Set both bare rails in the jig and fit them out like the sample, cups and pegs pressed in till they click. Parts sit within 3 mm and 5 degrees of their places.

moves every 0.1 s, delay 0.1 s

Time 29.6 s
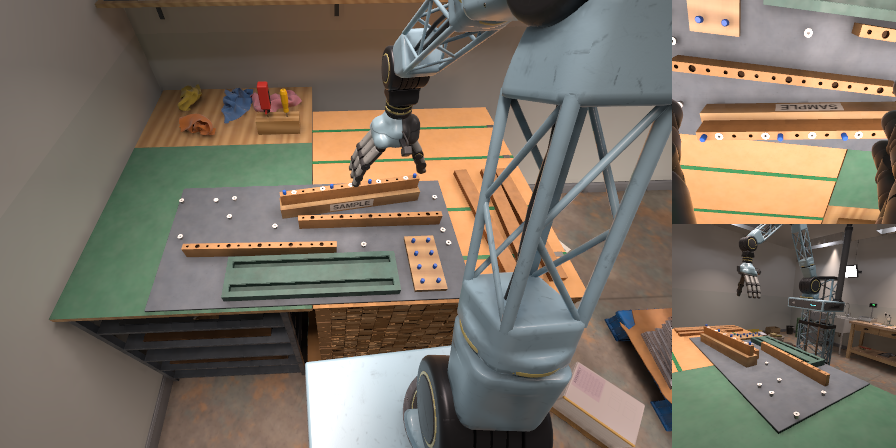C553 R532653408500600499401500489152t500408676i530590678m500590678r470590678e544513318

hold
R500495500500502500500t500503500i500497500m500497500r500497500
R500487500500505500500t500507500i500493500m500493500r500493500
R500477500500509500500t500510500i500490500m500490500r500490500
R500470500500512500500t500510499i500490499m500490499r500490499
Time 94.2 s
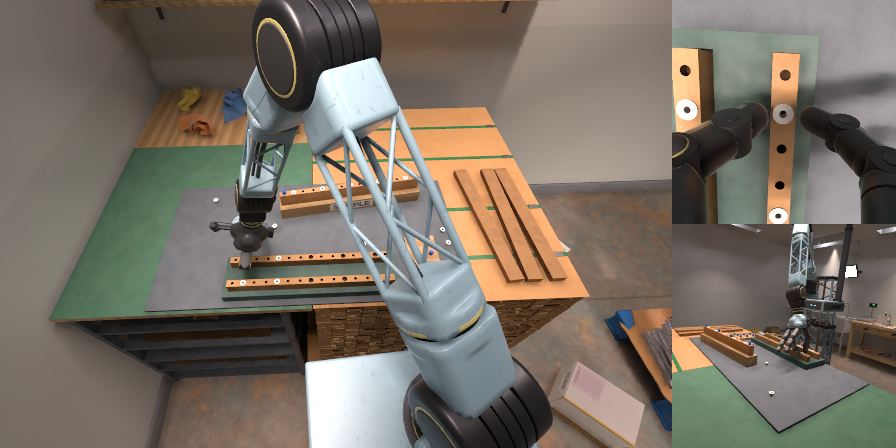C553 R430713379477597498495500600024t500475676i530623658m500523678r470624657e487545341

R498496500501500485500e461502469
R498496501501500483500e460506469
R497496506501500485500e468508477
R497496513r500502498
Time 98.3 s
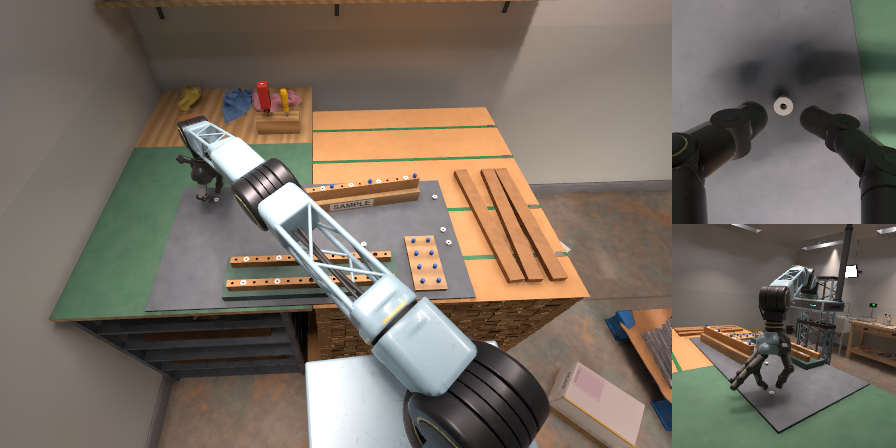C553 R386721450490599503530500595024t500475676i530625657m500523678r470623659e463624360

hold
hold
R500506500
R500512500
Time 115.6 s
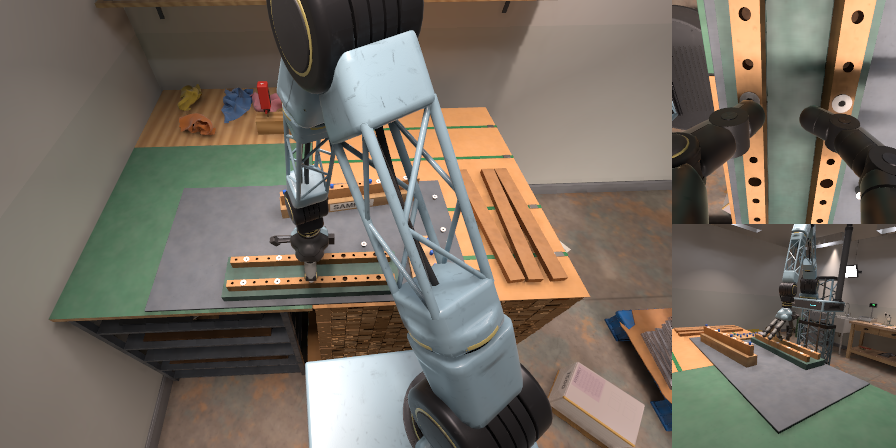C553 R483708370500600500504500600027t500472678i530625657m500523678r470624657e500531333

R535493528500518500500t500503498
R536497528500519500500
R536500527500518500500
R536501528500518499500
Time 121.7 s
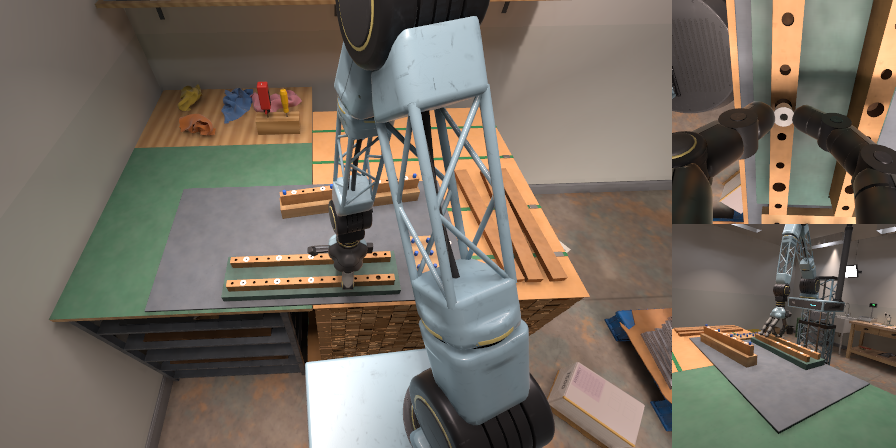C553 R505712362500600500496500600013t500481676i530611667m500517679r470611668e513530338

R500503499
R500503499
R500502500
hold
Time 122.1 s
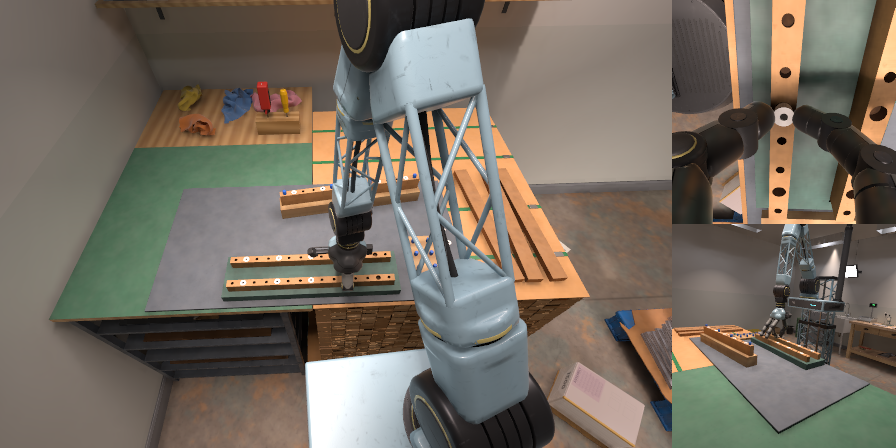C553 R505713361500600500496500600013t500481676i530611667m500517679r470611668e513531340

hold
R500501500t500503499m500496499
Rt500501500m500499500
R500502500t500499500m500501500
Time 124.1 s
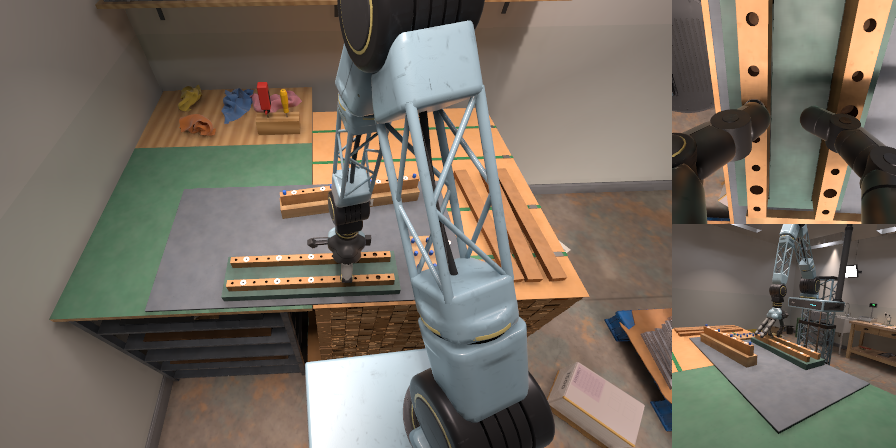C553 R504713368500600498496502600023t500477674i530622660m500523678r470625657e514532342

Rt500497503
R500509502t500496504
R500504502i500505496
R500499502
R502492503t500496503i500503497
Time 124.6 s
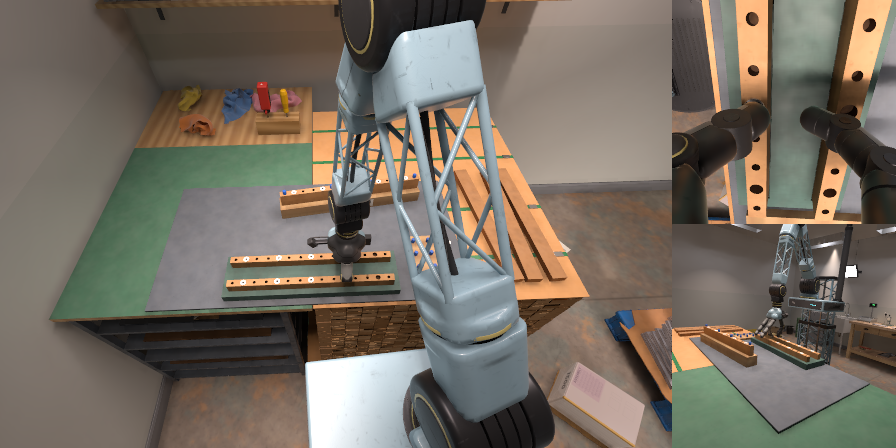C553 R504712368500600498496502600025t500475677i530624657m500523678r470625657e514532341

R507485506
R518480517t500500499
R529479528t500502498
R536484535
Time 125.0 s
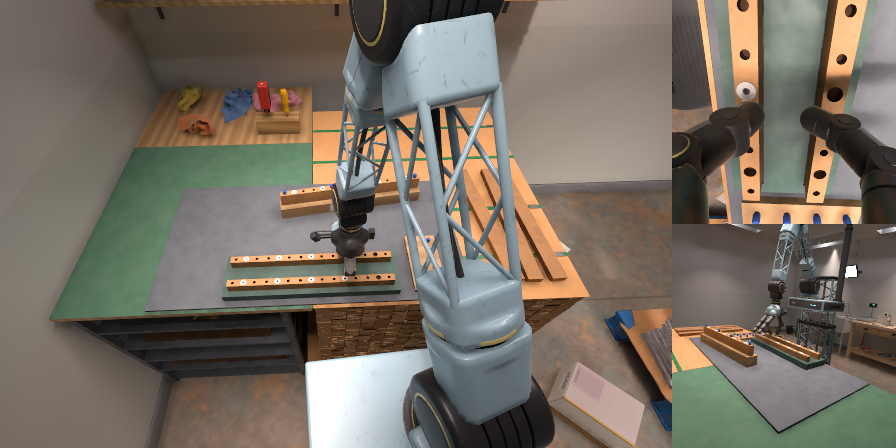C553 R509706373500600500496500600027t500473678i530625656m500523678r470625657e521527338

R539489537
R539494538500500499500
R539496539
R539498539
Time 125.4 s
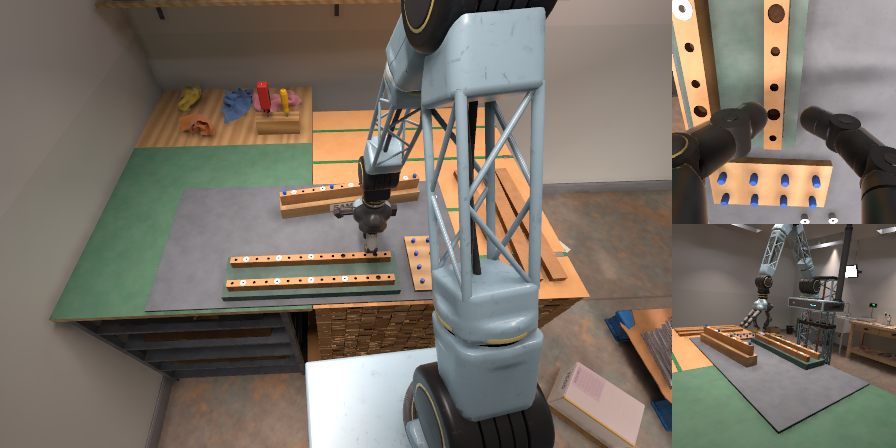C553 R525702389500600499496501600025t500475676i530625656m500523678r470625657e532528341

R540499539
R540499539
R539499538
R539499538
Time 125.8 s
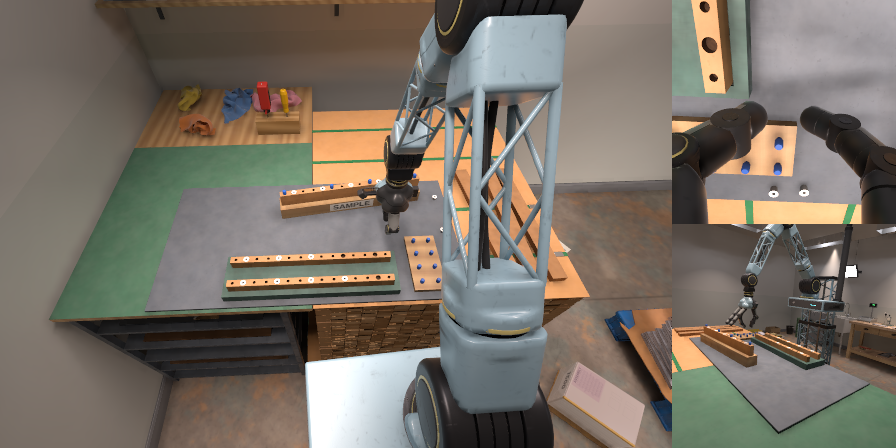C553 R542701405500600499496501600025t500475676i530625656m500523678r470625657e543533348

R540499538e519514514
R540499539
R539500539
R539500538
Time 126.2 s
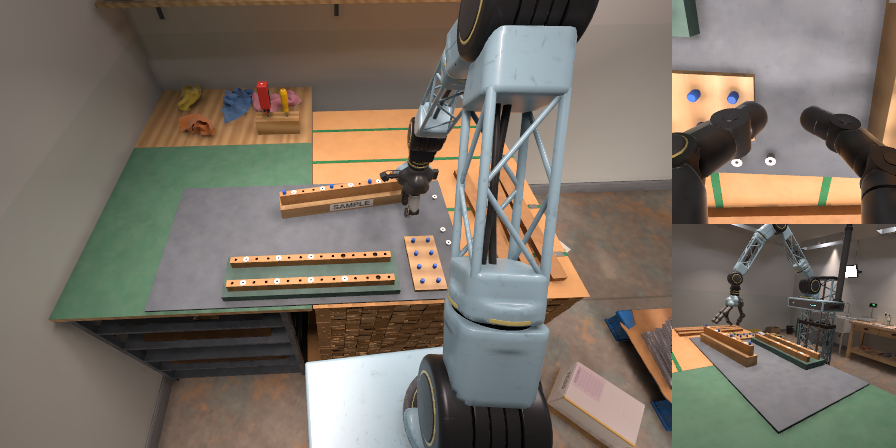C553 R561700423500600499496501600025t500475676i530625656m500523678r470625657e552540354

R539502538
R539505538
R538509538
R537514536
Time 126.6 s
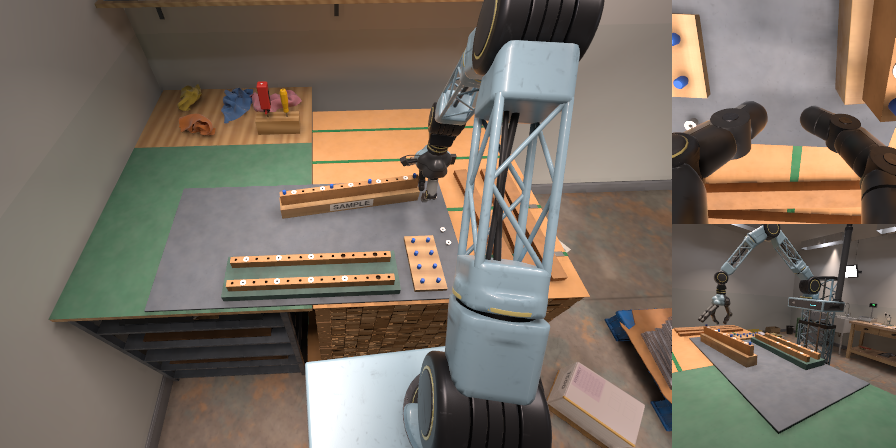C553 R577702439500600499496501600025t500475676i530625656m500523678r470625657e561550362

R535521534
R529531528
R523538522
R513535513
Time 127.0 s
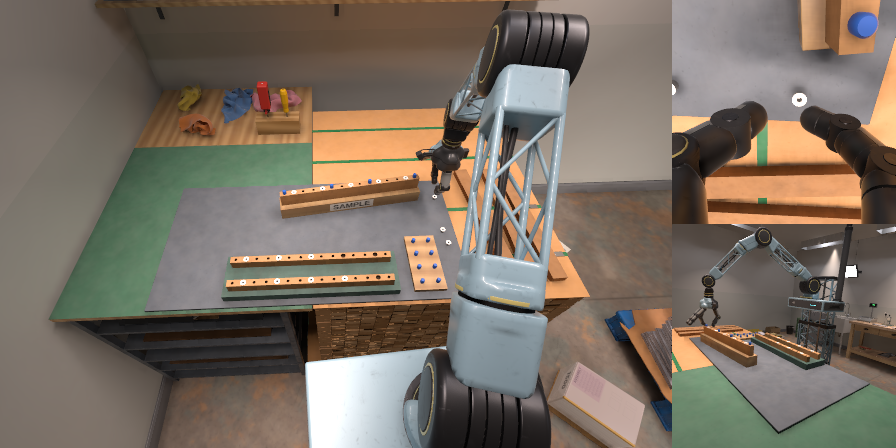C553 R589714451500600498496502600025t500475676i530625656m500523678r470625657e569566371

R505525505
R500512500
R499504499
R500501499501500500500
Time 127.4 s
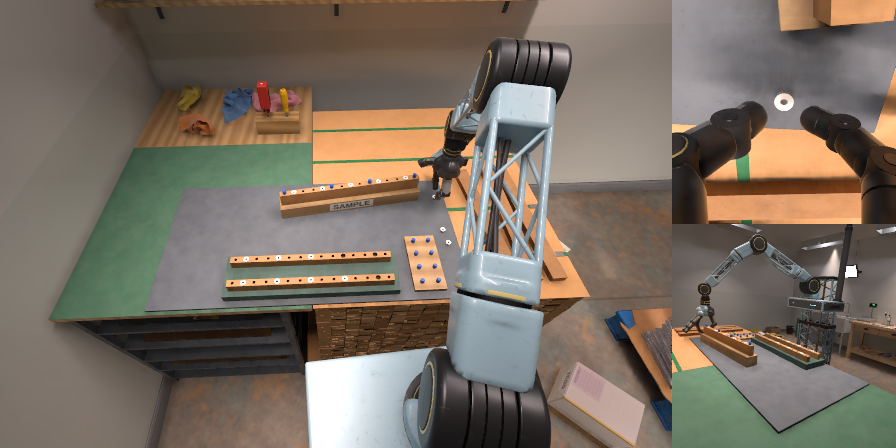C553 R591721453500600499496501600025t500475676i530625656m500523678r470625657e570571374

hold
R500501500
R500506501
R500512501
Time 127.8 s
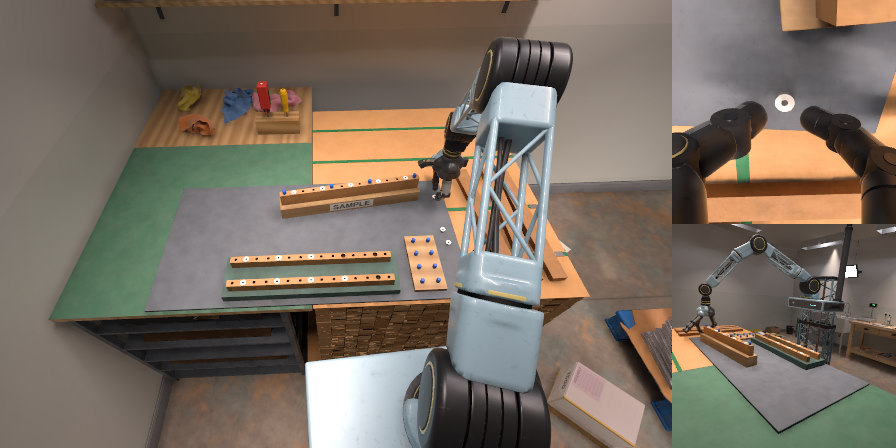C553 R591721453500600500496500600025t500475676i530625656m500523678r470625657e570571374

R500514500
R500511500t500502500m500499500
R500507500t500506500m500495500
R500504500
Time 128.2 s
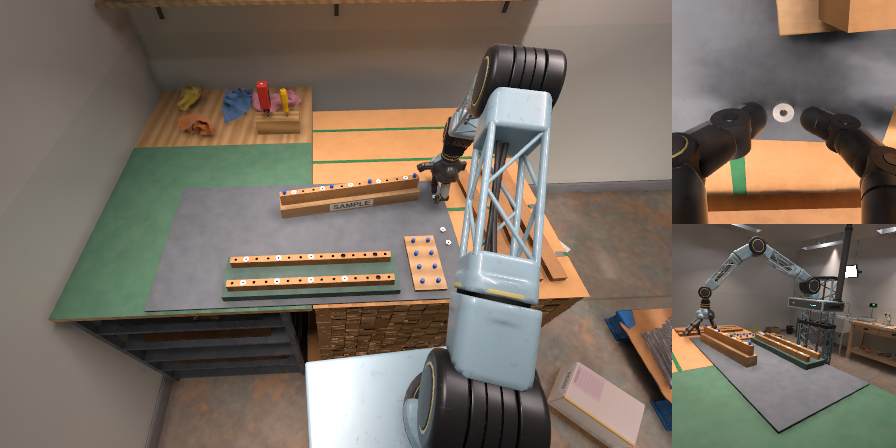C553 R591727453500600500496500600022t500476676i530625656m500522678r470625657e571575376

R500502500t500506500m500495500
Rt500506499m500495500
Rt500506499m500495500
Rt500502499i500499501m500499499
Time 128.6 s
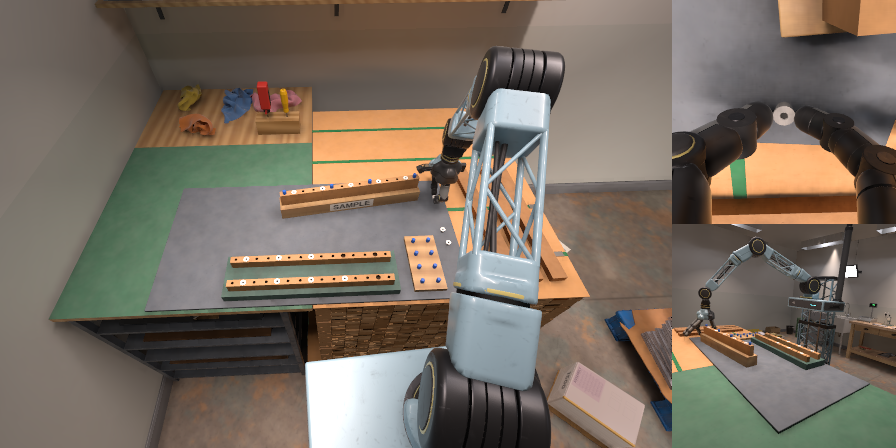C553 R591727453500600499496501600015t500480676i530625656m500518678r470625657e571575376

R500500501t500504498i500495504m500496498r500498502
R500493501i500493506r500495504
R499482500t500504499i500493506m500495499r500494505
R496465497i500493505r500495504
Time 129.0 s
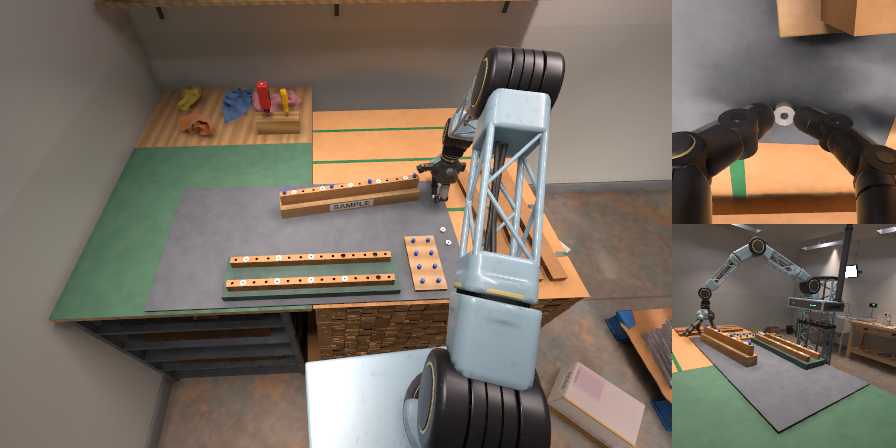C553 R591724453500600500496500600013t500481676i530619661m500518678r470620661e570573374

R492454493i500493505r500494504
R485451488i500494504m500494498r500495504
R479454482i500496503r500495504
R471462476r500495503
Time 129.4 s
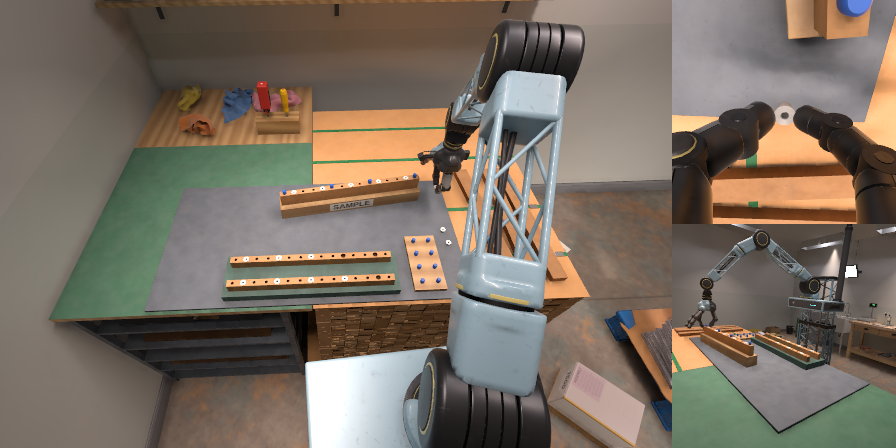C553 R585705448500600501496499600013t500481676i530612666m500517678r470615665e566557366

R465471471m500495498r500498501
R461482468r500499501
R459490466r500499500
R458497465
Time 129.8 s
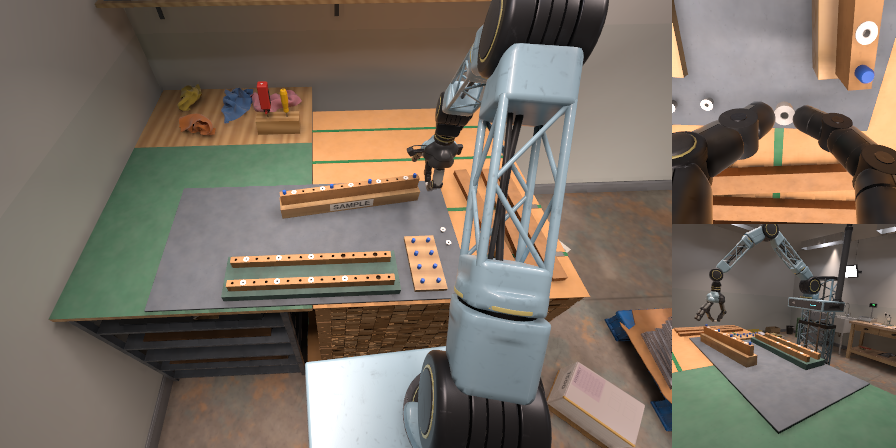C553 R572696437500600501496499600013t500481676i530611667m500517678r470612667e557543357

R457501465
R457505465
R458506466
R458506465
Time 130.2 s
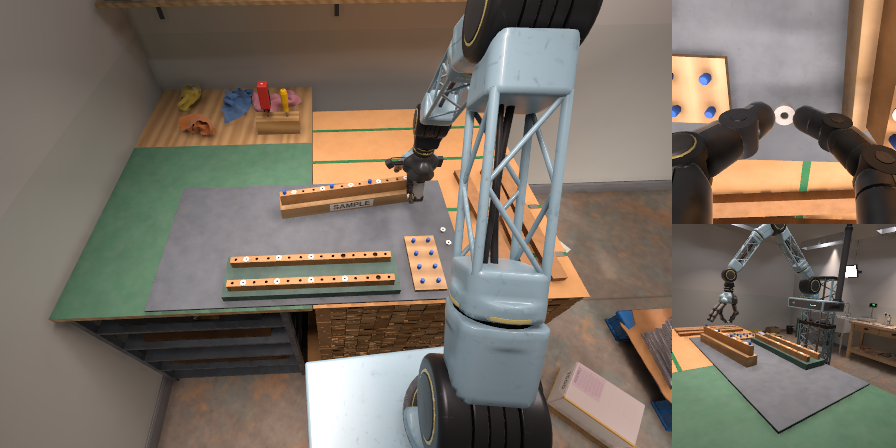C553 R554697422500600500496500600013t500481676i530611668m500517678r470610668e547536351

R458506465
R457506465
R457506465
R458507465
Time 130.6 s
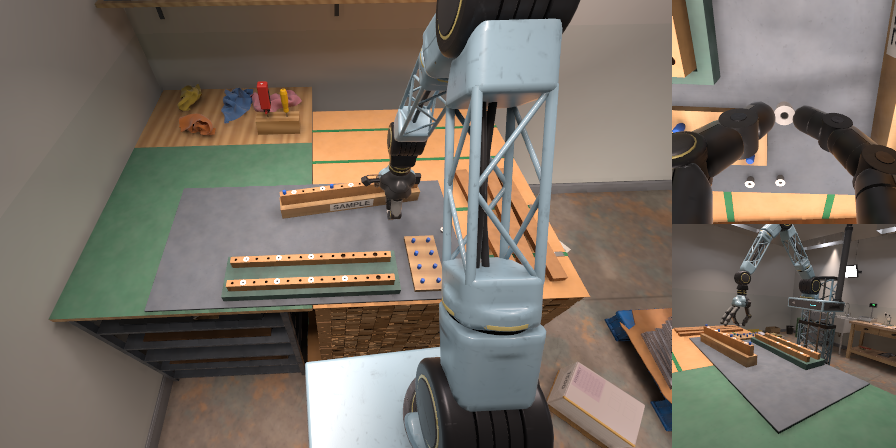C553 R536700408500600500496500600013t500481676i530611668m500517678r470610668e536532346

R458507465
R458508465
R459510465
R460513466
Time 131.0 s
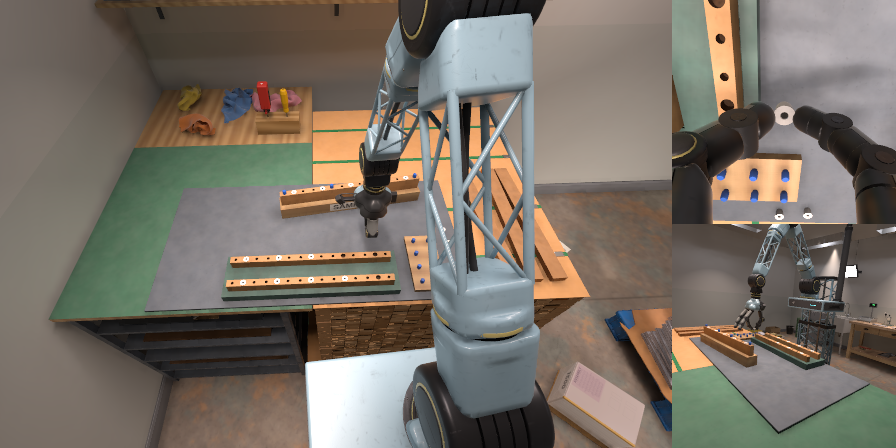C553 R518703393500600500496500600013t500481676i530611668m500517678r470610668e525530342

R463515469
R473515478
R484514487
R494509494
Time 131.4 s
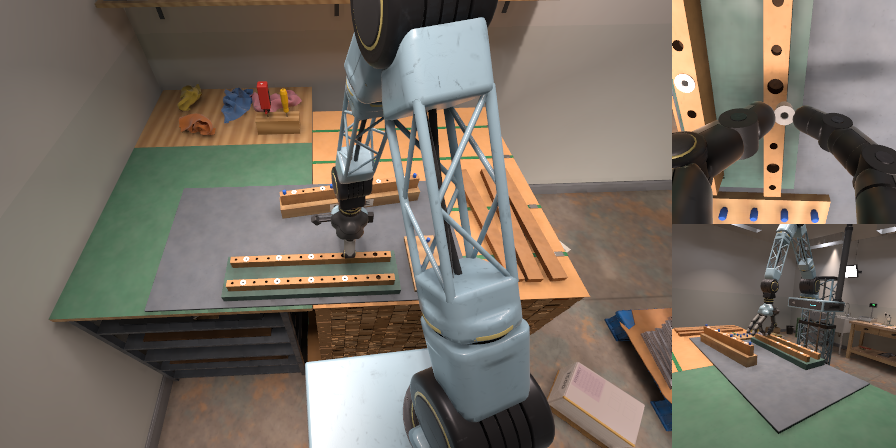C553 R505709382500600500496500600013t500481676i530611668m500517678r470610668e515533342

hold
R500500500
hold
hold
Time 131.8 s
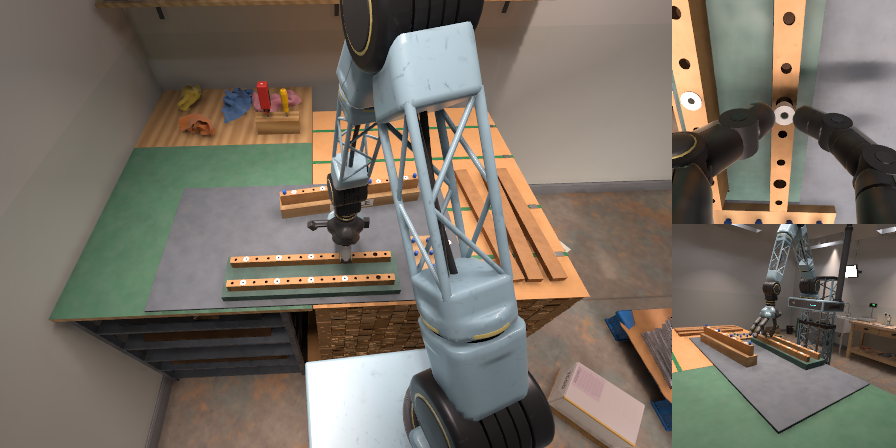C553 R504711381500600500496500600013t500481676i530611668m500517678r470610668e515533343

hold
hold
R501502500
R501504500
R501505500
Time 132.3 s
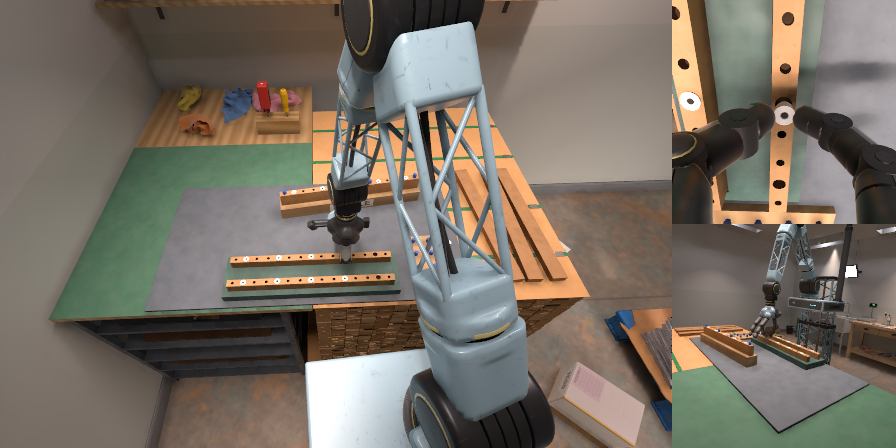C553 R504711381500600500496500600013t500481676i530611668m500517678r470610668e515534344

R500504500
R500503500
R500502500
R500502500
